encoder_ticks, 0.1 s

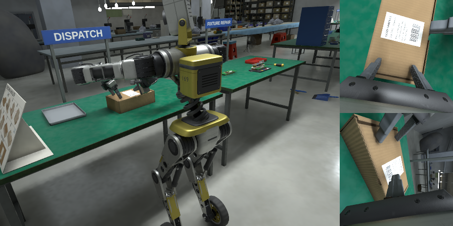R joints 85 2 -110 105 20 -88 19, 469 79 125, 86 12 -50, 49 7 87, 0. L joints 80 48 -88 84 103 -67 -51, 519 191 99, 8 -42 -91, -99 -14 -2, 79. Torso joints 380. Base. Camera -812 664 552, 77 -50 -40, -56 -82 -4
3011,2072,800,3244,2274,1048,2263,0,2962,2595,1046,3002,3217,1291,1468,79,380,0,0,2048

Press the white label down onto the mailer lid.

3043,2079,897,3117,2500,1156,2085,0,2957,2587,1043,2987,3223,1285,1462,79,380,0,0,2048
